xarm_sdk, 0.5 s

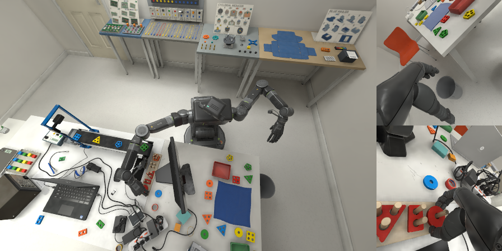R 598 -539 26, 0 0 -100, 77 64 0, 47, tips 15 16 124, 24 77 125, 6 77 125, -10 43 56, -22 42 51. L 247 471 73, 1 0 -100, -91 42 0, 96, tips 15 12 123, 21 -106 124, 4 -106 125, -13 -107 122, -28 -104 102. Base. Camera 700 -180 1163, -47 -1 -88, 5 100 -3
right.set_servo_cartesian([598.2, -538.6, 25.8, -179.9, 0.1, 129.9])
right.set_gripper_position(414)
right.move_thumb(14.9, 15.5, 124.4)
right.move_index(23.9, 77.2, 125.5)
right.move_middle(6.1, 77.3, 125.4)
right.move_ring(-10.2, 42.9, 56.1)
right.move_little(-21.8, 41.8, 51.3)
left.set_servo_cartesian([247.3, 471.1, 73.4, -179.8, 0.2, -115.0])
left.set_gripper_position(850)
left.move_thumb(15.0, 12.0, 123.1)
left.move_index(21.1, -105.7, 124.2)
left.move_middle(4.0, -106.2, 125.3)
left.move_ring(-12.5, -106.9, 121.5)
left.move_little(-28.1, -104.4, 102.2)
base.move(0.0, 0.0, 0.0)

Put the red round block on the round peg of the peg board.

right.set_servo_cartesian([598.3, -538.5, 25.9, -179.9, 0.1, 129.9])
right.set_gripper_position(489)
right.move_thumb(15.0, 12.0, 124.3)
right.move_index(23.9, 80.9, 125.5)
right.move_middle(6.1, 81.0, 125.4)
right.move_ring(-10.2, 41.9, 57.1)
right.move_little(-21.8, 40.8, 52.3)
left.set_servo_cartesian([247.4, 471.2, 73.3, -179.7, 0.2, -115.0])
base.move(0.1, -0.1, 0.0)
